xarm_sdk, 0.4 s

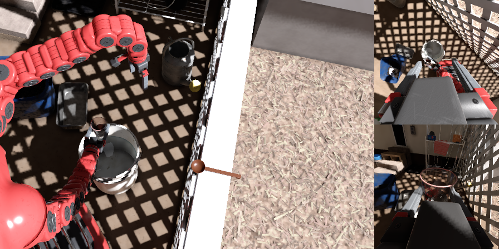R 494 276 576, 64 73 -24, 75 -66 0, 62. L 654 170 995, 0 0 -100, 0 -100 0, 80. Camera 284 -531 2230, 30 32 -90, 83 -56 8
right.set_servo_cartesian([494.0, 276.2, 575.7, -179.5, -76.0, 48.2])
right.set_gripper_position(662)
left.set_servo_cartesian([654.3, 170.1, 995.2, 179.8, 0.0, 0.0])
left.set_gripper_position(850)

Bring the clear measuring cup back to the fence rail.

right.set_servo_cartesian([493.7, 276.1, 529.1, -179.4, -76.0, 48.0])
right.set_gripper_position(619)
left.set_servo_cartesian([654.4, 170.3, 948.3, 179.9, 0.0, 0.0])
